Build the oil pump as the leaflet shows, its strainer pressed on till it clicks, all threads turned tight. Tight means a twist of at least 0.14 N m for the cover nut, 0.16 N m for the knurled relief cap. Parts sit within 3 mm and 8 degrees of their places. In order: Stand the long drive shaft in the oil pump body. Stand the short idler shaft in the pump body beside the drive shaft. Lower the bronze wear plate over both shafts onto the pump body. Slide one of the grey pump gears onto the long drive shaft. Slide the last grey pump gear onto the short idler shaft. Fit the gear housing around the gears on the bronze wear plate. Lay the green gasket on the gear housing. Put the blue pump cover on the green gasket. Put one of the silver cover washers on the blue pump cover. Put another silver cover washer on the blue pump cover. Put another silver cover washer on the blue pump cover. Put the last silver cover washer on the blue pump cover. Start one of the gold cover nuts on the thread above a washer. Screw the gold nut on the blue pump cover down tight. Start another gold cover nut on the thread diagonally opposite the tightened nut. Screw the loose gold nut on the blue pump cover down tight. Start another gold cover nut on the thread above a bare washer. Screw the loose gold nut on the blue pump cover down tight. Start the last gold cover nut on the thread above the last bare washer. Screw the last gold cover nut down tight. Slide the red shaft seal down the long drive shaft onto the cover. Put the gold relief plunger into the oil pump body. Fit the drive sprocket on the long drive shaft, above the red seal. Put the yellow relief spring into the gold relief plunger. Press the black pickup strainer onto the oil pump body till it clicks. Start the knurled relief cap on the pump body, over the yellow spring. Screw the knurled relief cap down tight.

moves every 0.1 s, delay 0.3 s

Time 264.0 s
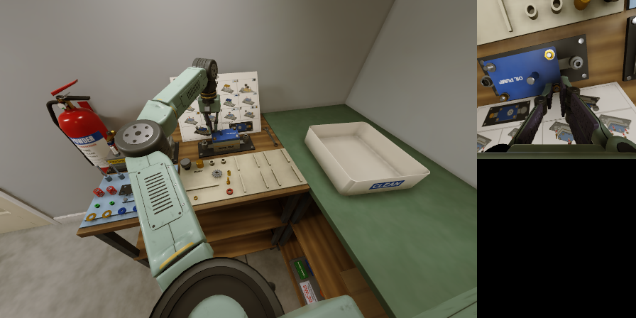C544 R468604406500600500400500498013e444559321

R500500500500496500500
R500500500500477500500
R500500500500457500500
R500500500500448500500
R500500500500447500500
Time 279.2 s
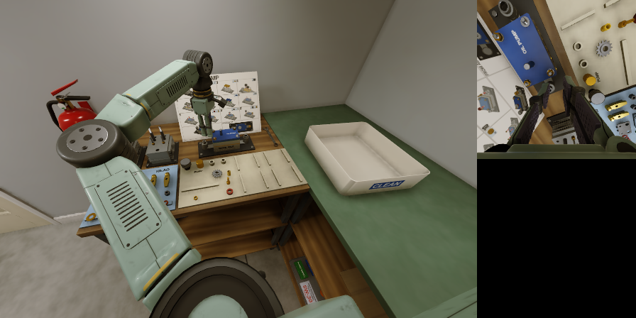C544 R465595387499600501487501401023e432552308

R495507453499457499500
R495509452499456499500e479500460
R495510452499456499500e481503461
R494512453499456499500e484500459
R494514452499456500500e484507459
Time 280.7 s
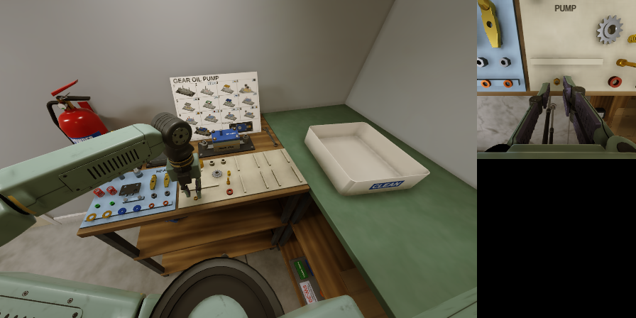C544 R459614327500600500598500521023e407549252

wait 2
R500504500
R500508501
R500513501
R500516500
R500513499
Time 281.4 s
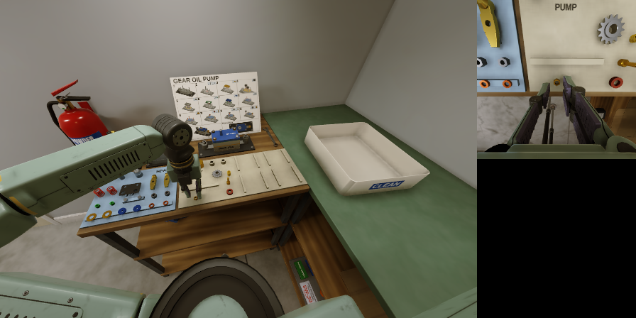C544 R459615327500600500598500522024e407549253

R500508500
hold
hold
hold
R500500500
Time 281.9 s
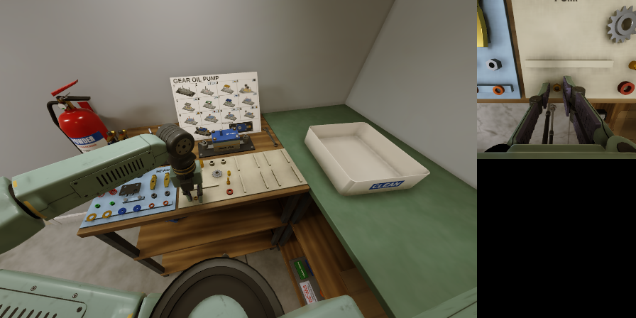C544 R459622327500600500598500522024e407552254

R500500500500500500483
hold
hold
hold
hold
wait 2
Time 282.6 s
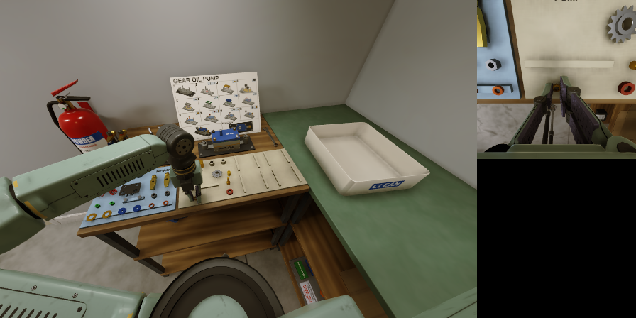C544 R459622327500600500598500522012e407552254

hold
hold
hold
hold
hold
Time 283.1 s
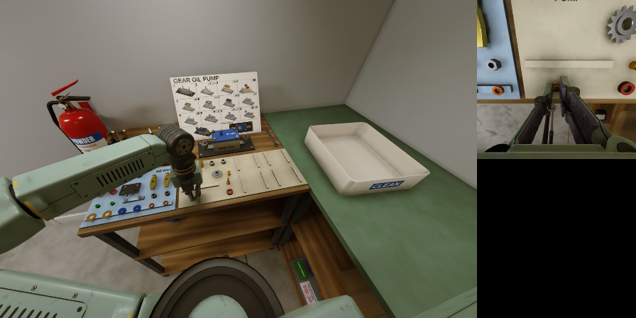C544 R459622327500600500598500522011e407552254

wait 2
R501496501500499500500
R501488503500498500500
R506480511500491500500e504491511
R513474524500481500500e505497528
R518473535500473500500e509496542
R521476541500468500500e512498548
R523478544500465500500e517493549
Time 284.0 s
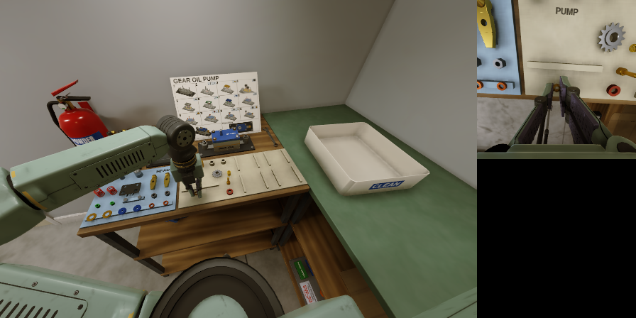C544 R461615331500600501595500531011e407550256

R525480546500464500500e520495549
R525482546501463500500e523497548
R525485546501463500500e527492543
R525486547501463500500e529496543
R525487548501462500500e531502544
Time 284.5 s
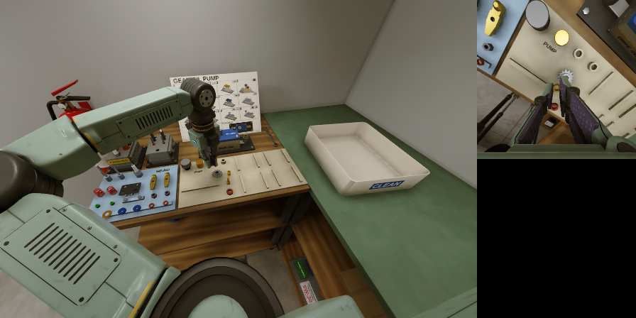C544 R471603351500600499564501577011e415547281

R525490549501461500500
R525492549501462501500
R525495548501462501500
R524501545501464500500
R518506536501471500500
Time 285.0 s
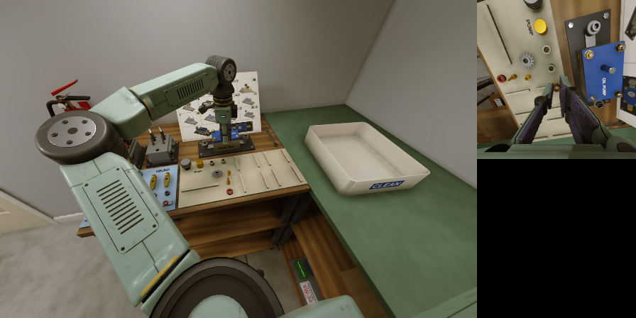C544 R485596376500600499500501600011e431545304

R510512521501483500500
R504512509502492500500
R500508503
R499503501
hold
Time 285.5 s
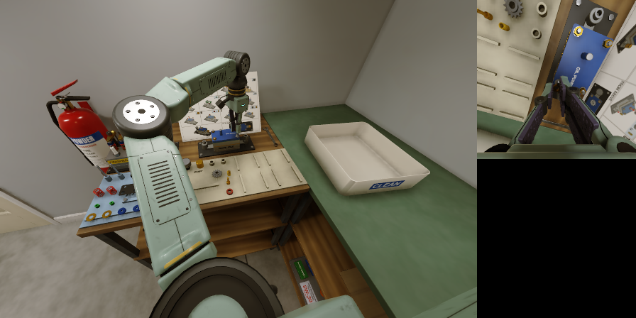C544 R496598397500600499446501584011e450546319

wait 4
R500502500
R500504500
R500506500
R500508500
R500508500
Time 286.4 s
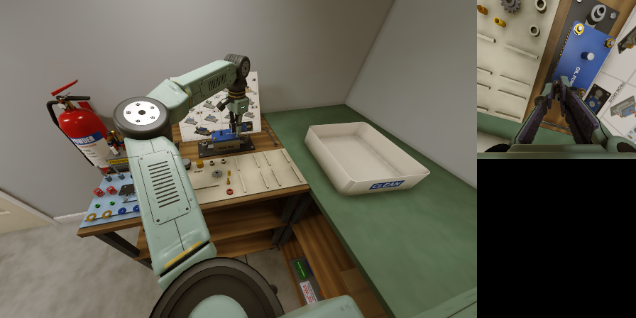C544 R496599397500600500445500584011e450546320

R500508500500503500500
R500505500500522500500
R500502500500542500500
R500502500500552500500
R500502500500553500500
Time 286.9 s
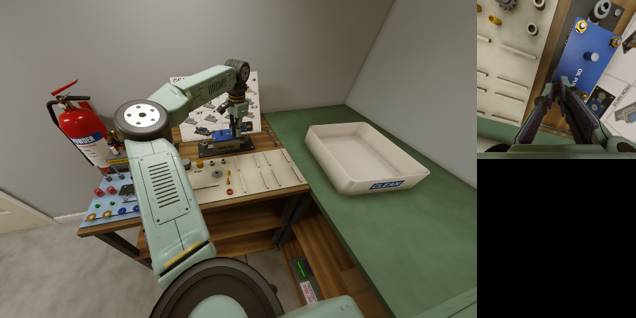C544 R496603397500600500447500585011e449548320

R500502500500555500500
R500502500500555500500
R500502500500555500500
R500502500500555501500
R500502500500555501500
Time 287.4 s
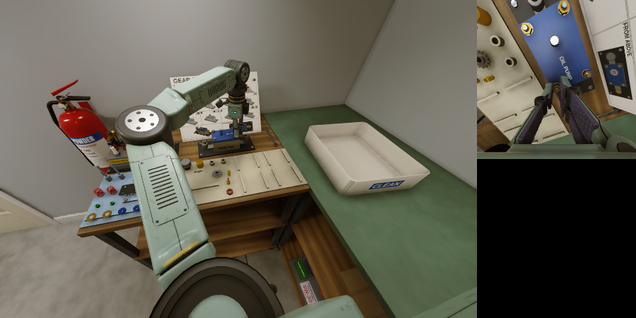C544 R496603397500600500522500598011e448552321

R500502500500555500500
R501502500500554500500
R501502500500555500500
R501502500500555500500
R500502500500555500500
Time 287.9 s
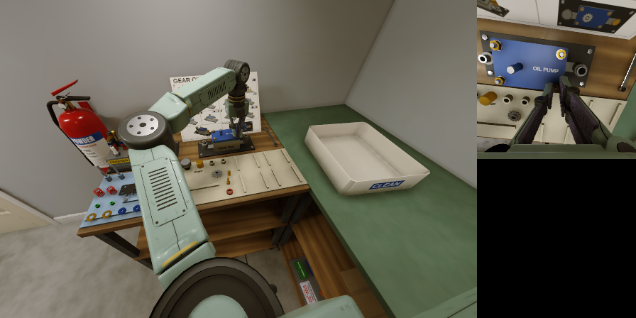C544 R495603398500600500594500534011e448555321

R500502500500555500500
R500502500500554500500
R501501500500553500500
R500501500500555500500
R500501499500555500500
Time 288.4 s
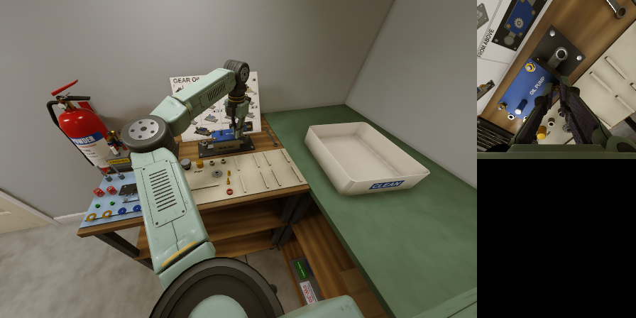C544 R495603398500600500572500431011e448558322

R500501499500554500500
R500501499500555500500
R500501499500554500500
R500501499500553500500
R500501500500553500500
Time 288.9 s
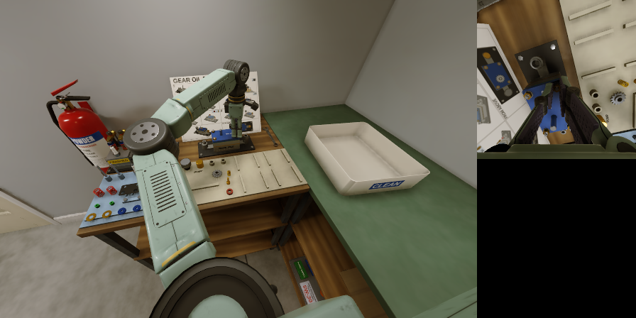C544 R496603398501600500481500402011e448560323

R500501500500553500500
R499501500500553500500
R499501500500554500500
R499501500500550500500
R499501500500532500500
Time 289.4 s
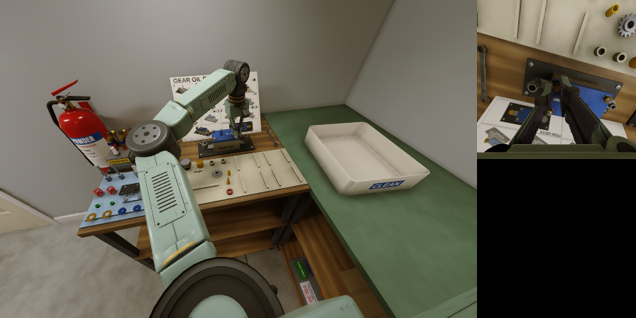C544 R496603398501600500407500463011e448562323

R499501500500511500500
hold
hold
R499501500500500500510
hold
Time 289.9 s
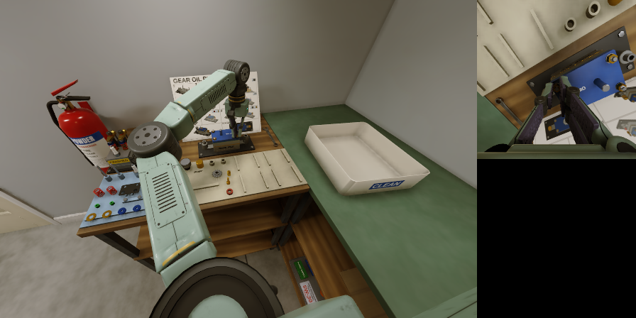C544 R496603398500600500405500530011e448563324

hold
hold
R501500500500488500500e500502500
R501500500500466500500e500492498
R500500500500451500500
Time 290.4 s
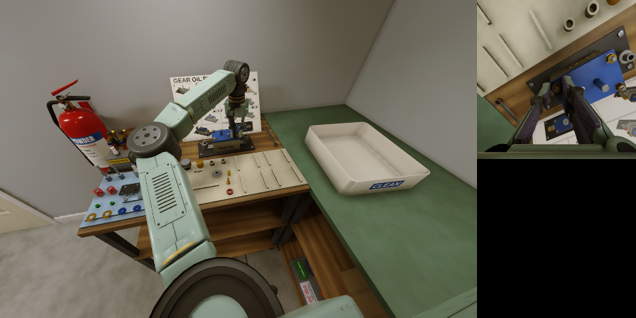C544 R495604398500600500405500530021e448563323

R499499500500447501500
R500500500500446500500
R500500501500445500500
R500499500500446500500
R500500500500447500500
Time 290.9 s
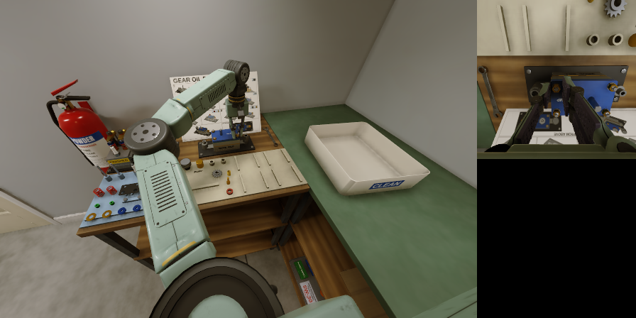C544 R495604398500600500402500479021e448560323

R500500500500445500500
R500500500500445500500
R500500500500446500500
R500500500500447500500
R500500500500446500500
